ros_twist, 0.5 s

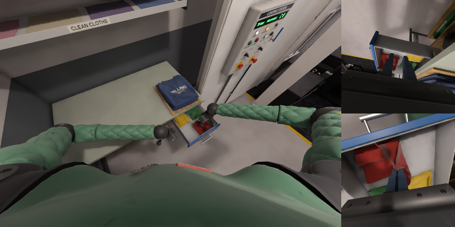R 566 -264 786, -9 21 -97, -49 84 22, 3. L 443 -30 856, 27 -42 -87, 85 53 0, 22. Base. Head 0 58. Camera 131 -2 1664, 52 0 -85, 0 -100 0

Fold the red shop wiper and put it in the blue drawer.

right_twist: {linear: {x: 0.038, y: -0.055, z: -0.031}, angular: {x: 0.03, y: 0.02, z: 0.02}}
right_gripper: {position: 0.004}
left_twist: {linear: {x: 0.000, y: 0.000, z: 0.000}, angular: {x: 0.00, y: 0.00, z: 0.00}}
left_gripper: {position: 0.022}
cmd_vel: {linear: {x: 0.000, y: 0.000}, angular: {z: 0.000}}
head: {pan: 0.00, tilt: 0.00}
